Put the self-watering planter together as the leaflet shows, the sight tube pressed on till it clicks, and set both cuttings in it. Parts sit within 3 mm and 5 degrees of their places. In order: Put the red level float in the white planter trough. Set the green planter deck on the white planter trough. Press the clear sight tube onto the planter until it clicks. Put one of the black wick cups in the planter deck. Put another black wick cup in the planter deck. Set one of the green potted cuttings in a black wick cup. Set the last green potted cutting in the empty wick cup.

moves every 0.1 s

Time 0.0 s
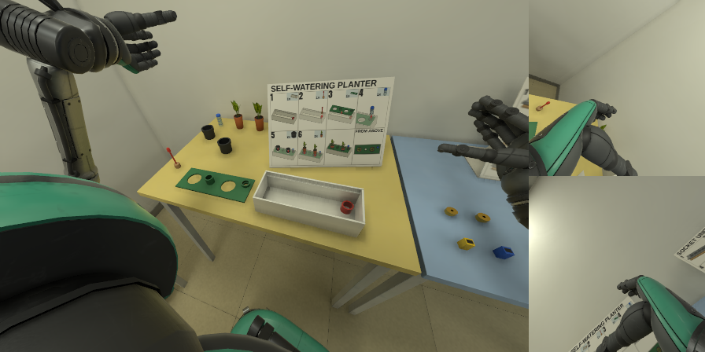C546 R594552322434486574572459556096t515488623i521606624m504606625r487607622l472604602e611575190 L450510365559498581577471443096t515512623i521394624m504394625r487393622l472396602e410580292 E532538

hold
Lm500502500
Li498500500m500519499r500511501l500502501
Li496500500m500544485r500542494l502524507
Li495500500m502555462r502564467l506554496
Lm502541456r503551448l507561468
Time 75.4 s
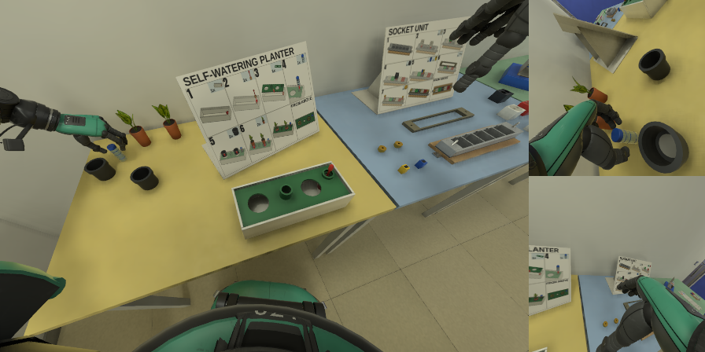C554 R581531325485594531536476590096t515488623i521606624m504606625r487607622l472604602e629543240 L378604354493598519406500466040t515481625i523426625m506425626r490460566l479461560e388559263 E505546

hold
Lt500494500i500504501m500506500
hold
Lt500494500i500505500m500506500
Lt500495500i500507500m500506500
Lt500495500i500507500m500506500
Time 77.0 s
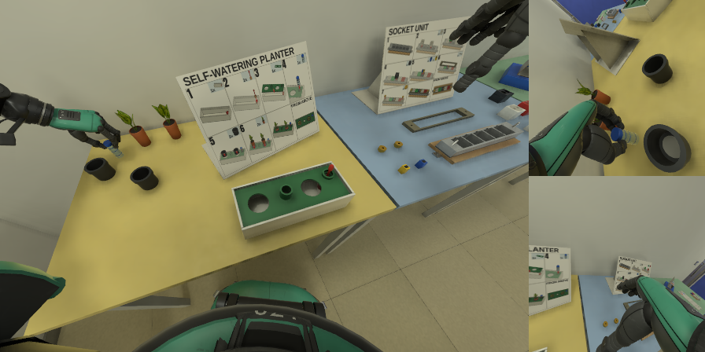C554 R581531325485594531536476590096t515488623i521606624m504606625r487607622l472604602e629543240 L379598354493598519406500466016t515469624i524438626m506439625r490460561l479460555e387558262 E505546

L525466496500503500500r500500497l500500498e491489490
L534466494500505500500
L539465493500506500500t501485496i498507498m500507497r500499497l500499498
L542465492500506500500
L543465492500506499500
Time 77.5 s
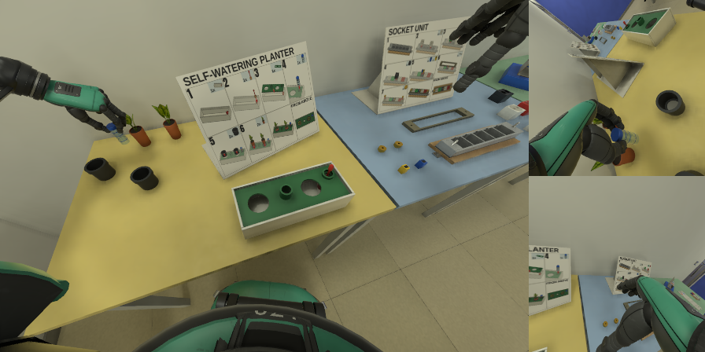C554 R581531325485594531536476590096t515488623i521606624m504606625r487607622l472604602e629543240 L399580350494598520403499475016t515469624i524438626m506439625r490459558l479459553e383553257 E505546

L544467492500506499500r499499498l500499498
L546470491500506499500
L548474491499506499500
L549477491500506499500i499508497r500498499
L550482491500507499500
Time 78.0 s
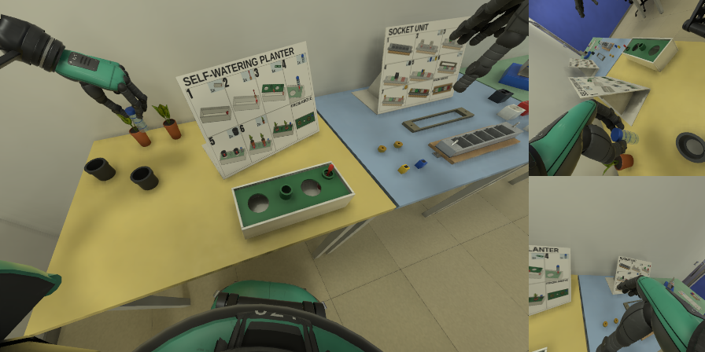C554 R581531325485594531536476590096t515488623i521606624m504606625r487607622l472604602e629543240 L422566345496598521401499485016t515469624i524438626m506439625r490458556l478458551e384552261 E505546

L552486490500508499500
L553490490500508499500e511505517
L553494490500508499500
L554497489499508499500
L554499489499508499500
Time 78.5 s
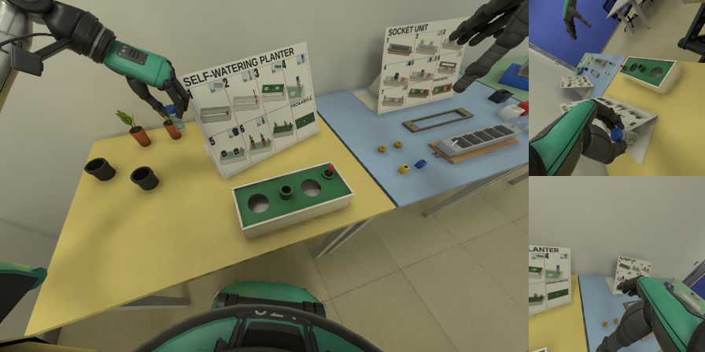C554 R581531325485594531536476590096t515488623i521606624m504606625r487607622l472604602e629543240 L450562339500598520400500500016t515470624i524439625m506439625r490457556l478458551e391556270 E505546

L554500490500508500500
L554500490500508499500
L554500489500508499500
L554500489500508499500
L554500489500508499500
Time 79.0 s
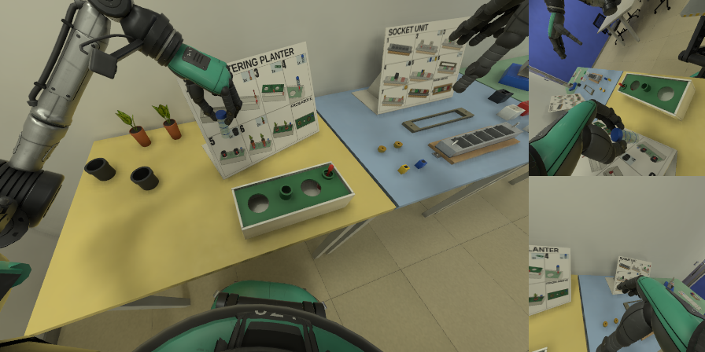C554 R581531325485594531536476590096t515488623i521606624m504606625r487607622l472604602e629543240 L483562333503598520401500516016t515470624i524439625m506439625r490457556l478458551e405560283 E505546

L554502490501508500500
L554504490501508500500
L554505489500508499500
L553507489500507499500
L553509489500506499500
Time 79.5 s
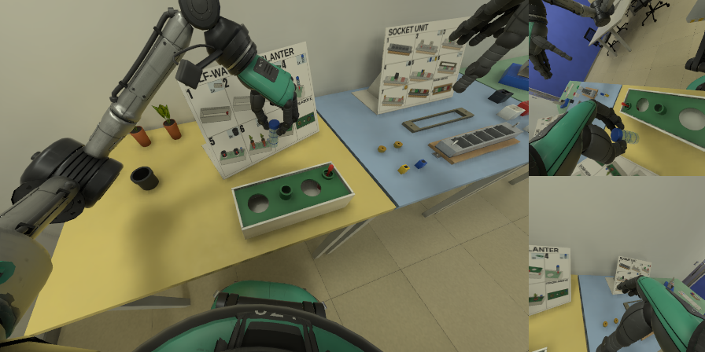C554 R581531325485594531536476590096t515488623i521606624m504606625r487607622l472604602e629543240 L509565327505598519404500529016t515470624i524439625m506439625r490457556l478458551e424562294 E505546

L552511490500506499500
L552513490500506499500
L551514490500505499500
L548513490501505499500
L542512491501504500500
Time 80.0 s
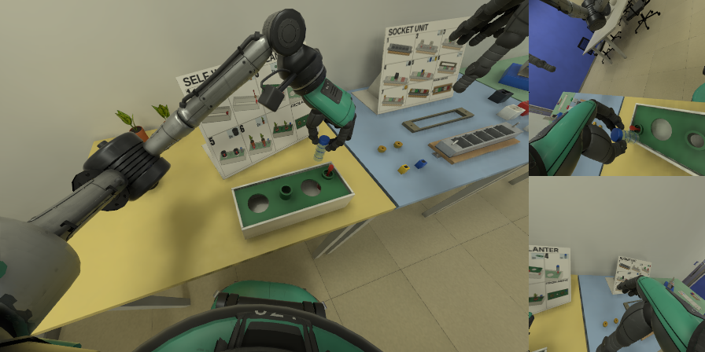C554 R581531325485594531536476590096t515488623i521606624m504606625r487607622l472604602e629543240 L539572321508598519408500540016t515470624i524439625m506439625r490457556l478458551e444563298 E505546

L533510493500503500500
L521507496500502499500
L509503499
hold
L499499500
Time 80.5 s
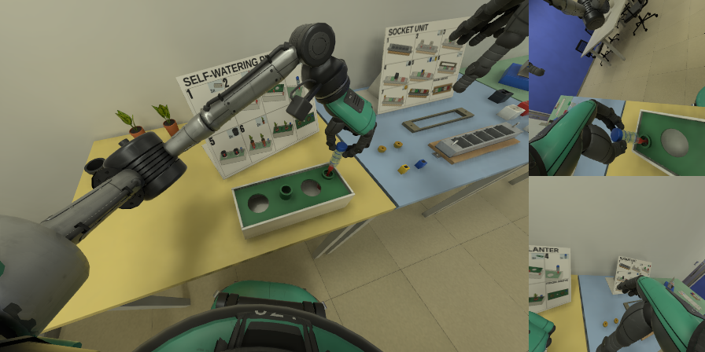C554 R581531325485594531536476590096t515488623i521606624m504606625r487607622l472604602e629543240 L547575319509598518409500542016t515470624i524439625m506439625r490457556l478458551e452563298 E505546

Lt503485495
L500503500502500500500
L500510501504500500500e494502499
L500516500505500499500
L498518498507500497500
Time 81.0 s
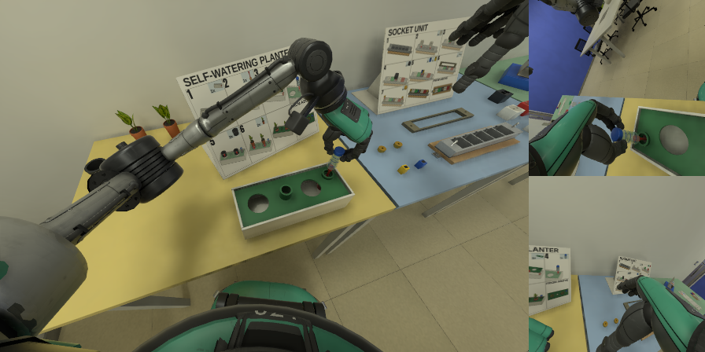C554 R581531325485594531536476590096t515488623i521606624m504606625r487607622l472604602e629543240 L547579320510597524409499542016t516469624i524438625m506439625r490457556l478458551e450564297 E505546

L498518497508500496500
L498516497507500497500
L499511498505500498500
L500505499t500485496i498509498
hold
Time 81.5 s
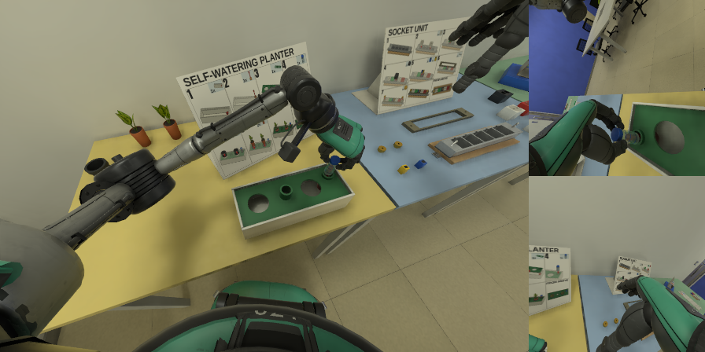C554 R581531325485594531536476590096t515488623i521606624m504606625r487607622l472604602e629543240 L547585319514593533409499542016t516469624i524438625m506439625r490457556l478458551e445570295 E505546

hold
hold
L500501500499500500500
L500502500
L500502498499500500500
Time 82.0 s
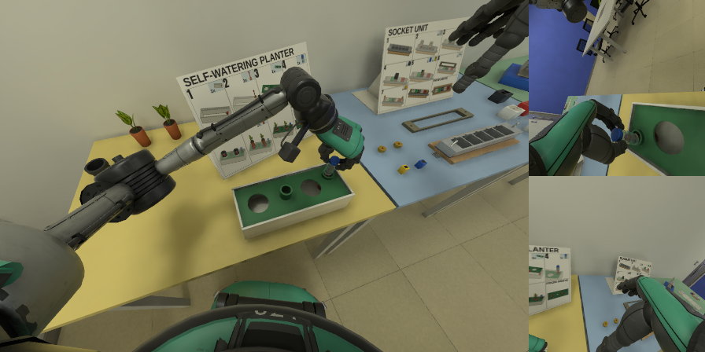C554 R581531325485594531536476590096t515488623i521606624m504606625r487607622l472604602e629543240 L547586319514594532409499542016t515470624i524439626m506439625r490457556l478458551e445570294 E505546

L499501497
L498501496
L498500496
L499500497
L499501499
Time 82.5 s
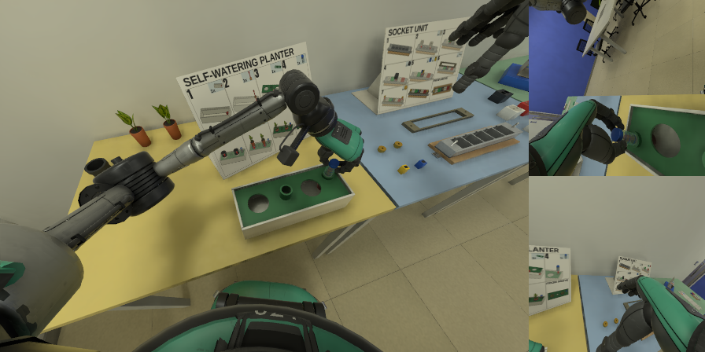C554 R581531325485594531536476590096t515488623i521606624m504606625r487607622l472604602e629543240 L546586317514594532409499542016t515470624i524439626m506439625r490457556l478458551e444570294 E505546

L500502501498500501500
L502502503496500502500
L503502505493500503500
L503502507491500504500
L503501507492500504500
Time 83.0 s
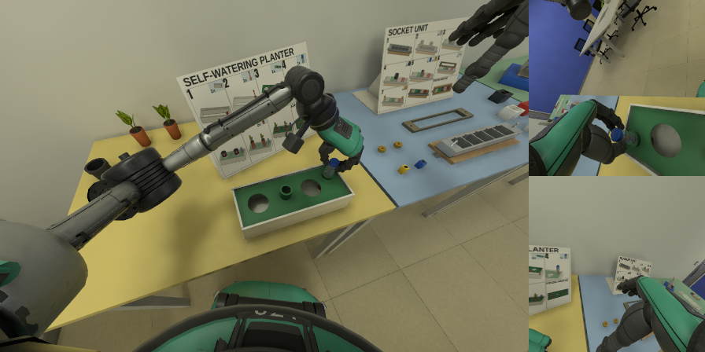C554 R581531325485594531536476590096t515488623i521606624m504606625r487607622l472604602e629543240 L547588319510597522409499542016t515470624i524439626m506439625r490457556l478458551e448569295 E505546

L502501506493500503500
L501501503496500502500
hold
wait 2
L500502500t504475491i497513495m500511496r500500501l500500501
L500503500t506463483i497520492m499517492
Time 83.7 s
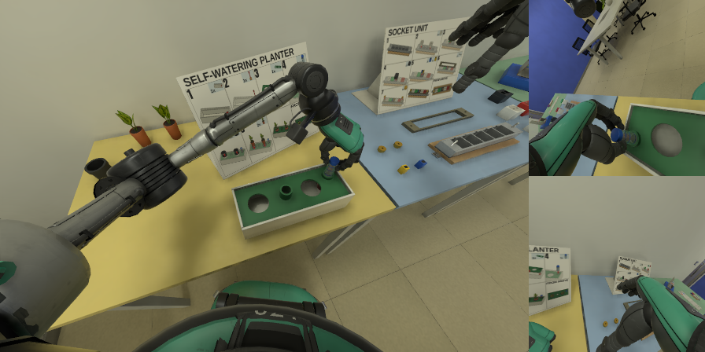C554 R581531325485594531536476590096t515488623i521606624m504606625r487607622l472604602e629543240 L548588321506598516409499542016t515470624i524439626m506439625r490457556l478458551e451567296 E505546

L500506500t506460481i497521491m499518491
L500508500t506460480m499518491
L499510500i495521490r500500499l500500499
L499513500
hold
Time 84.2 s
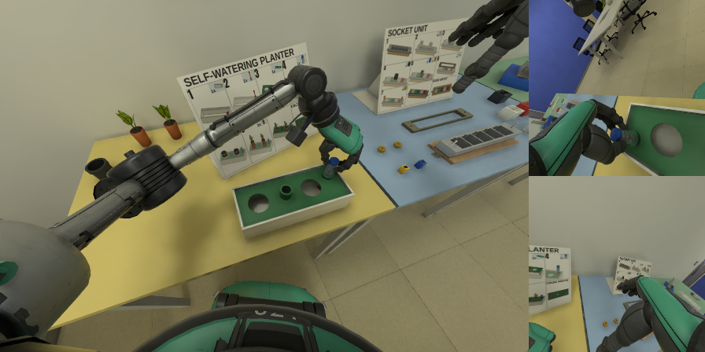C554 R581531325485594531536476590096t515488623i521606624m504606625r487607622l472604602e629543240 L548589321507598517409499542013t515469624i528442625m507440625r490457556l478458551e451568296 E505546

Lt505460480i492516493m498518490
L500506500
L500501501
L501498502
L501495502i498520492m503518491
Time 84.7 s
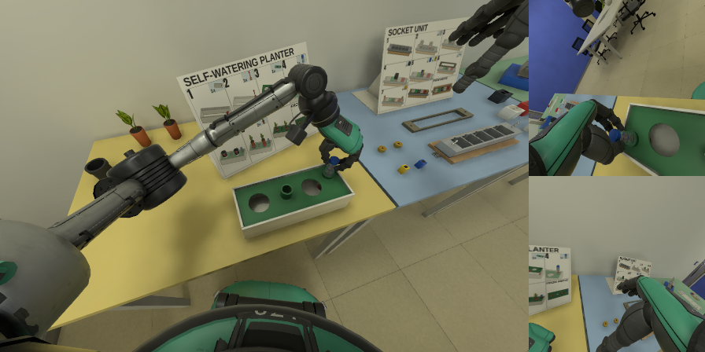C554 R581531325485594531536476590096t515488623i521606624m504606625r487607622l472604602e629543240 L548589320506598516409499542013t512468624i522440625m501440624r490457556l478458551e451568296 E505546

hold
L501496500
Lt506464482
hold
hold
L501501499
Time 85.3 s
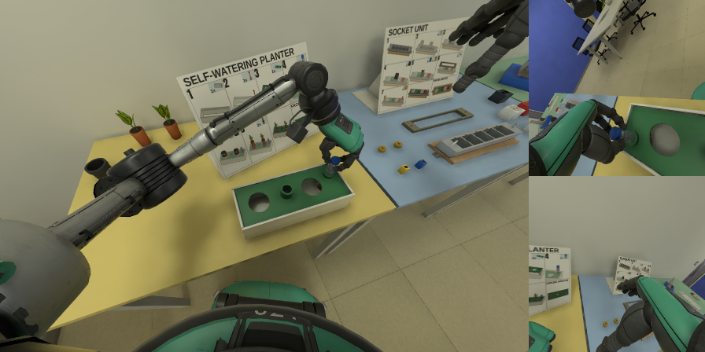C554 R581531325485594531536476590096t515488623i521606624m504606625r487607622l472604602e629543240 L548588321506598516409499542009t513466623i528442625m500442624r490457556l478458551e451567296 E505546

L501502499i492519491m505516492
L501502499
hold
Lt505464482i492521490m503518490
hold
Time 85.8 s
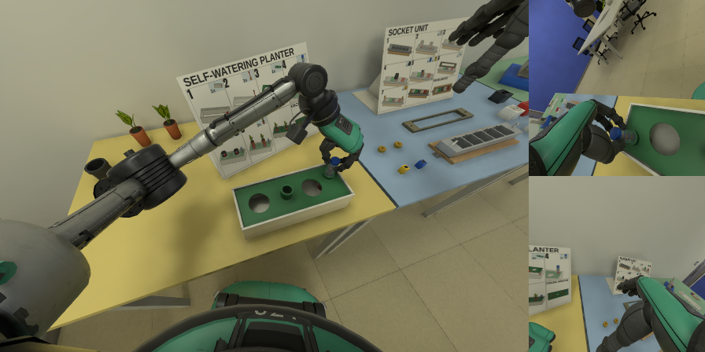C554 R581531325485594531536476590096t515488623i521606624m504606625r487607622l472604602e629543240 L548588321507598516409499542011t514466624i529441625m504441625r490457556l478458551e451568296 E505546

Lt502472488i492517492m501515492
Lt497489497i492507498m496507497
Lt496500500i497500500m495500500
L500499500t499501500i499500500m498499500
Lt499501499i500499499m499498499
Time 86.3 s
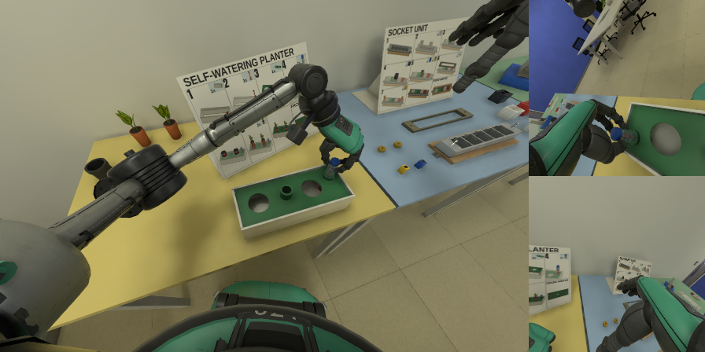C554 R581531325485594531536476590096t515488623i521606624m504606625r487607622l472604602e629543240 L548588320506598516409499542015t514469624i529439626m502440626r490457556l478458551e451568296 E505546

Lt500501499i499498499m499498499
L500497500t500505500i500495500m500494500r500501501l500501501
L499485500t500511500i498489500m501487500r500501502
L497472500t501514500i499484500m502483500r500502506l501502505
L484470501500498500500t501516500i497483500m503482500r500501504l501501504
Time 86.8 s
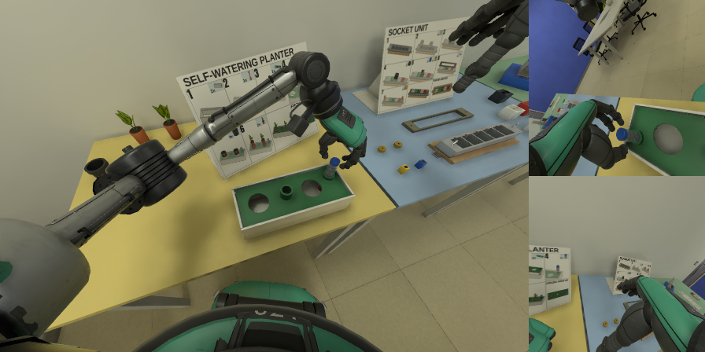C554 R581531325485594531536476590096t515488623i521606624m504606625r487607622l472604602e629543240 L547582321506598517409499542037t514479624i527427625m503427625r490458558l478460553e451565297 E505546

L469474502500496500500t501517500i497483500m503483500l501502504
L456480504501494500500t500518500i497484500m502483500r500502503l501501503
L449483504501494500500t500516500i498485500m501485500r500502503
L446485504501493500500m501491500r500501503
L445486504501493500500r500500502l500500502e455497490
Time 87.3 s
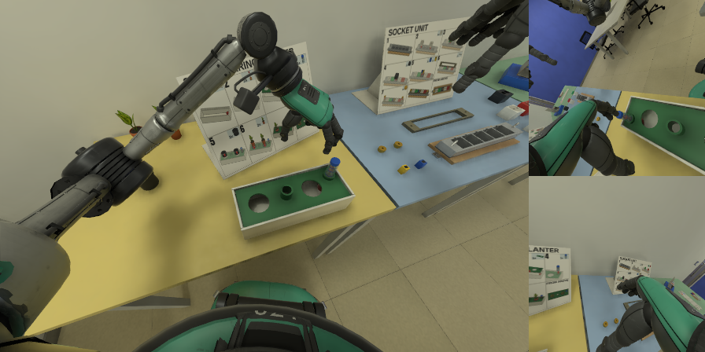C554 R581531325485594531536476590096t515488623i521606624m504606625r487607622l472604602e629543240 L524571322505598519405499532086t515503624i524402625m506402625r490461564l479462558e433564295 E505546

L445488504501494501500
L444490505501494501500r500499501
L444493505501493500500r500499501l500499501
L444494505501492500500
L444496504501491501500
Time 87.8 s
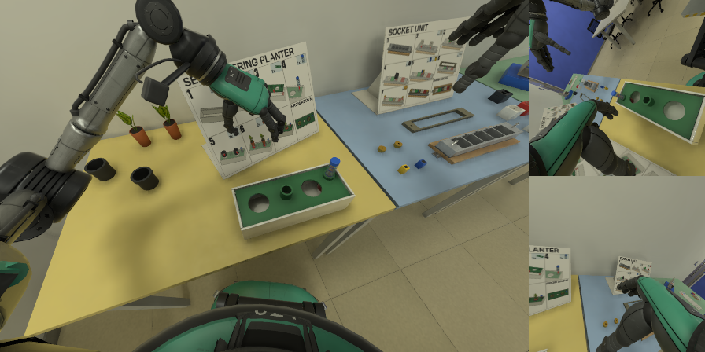C554 R581531325485594531536476590096t515488623i521606624m504606625r487607622l472604602e629543240 L494566325503597523402499520088t515505624i523401625m506402625r490460566l478461560e410563286 E505546

L444497504501492501500
L443499504501492501500
L443500505501492500500
L443500505501492500500
L444500504501492501500
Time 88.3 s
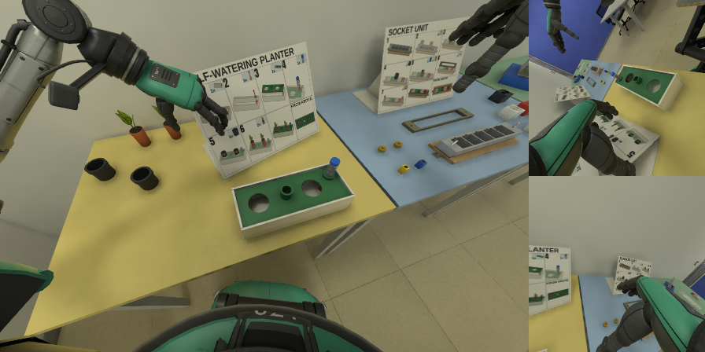C554 R581531325485594531536476590096t515488623i521606624m504606625r487607622l472604602e629543240 L464565328500597526400499504088t515505624i523401625m506402625r490460566l478461560e390558267 E505546

L444500504501492501500
L445500504502492500500e475470460
L453501504502493500500e480467464
L462501503501495501500e488472475
L467501503501496501500e495493484
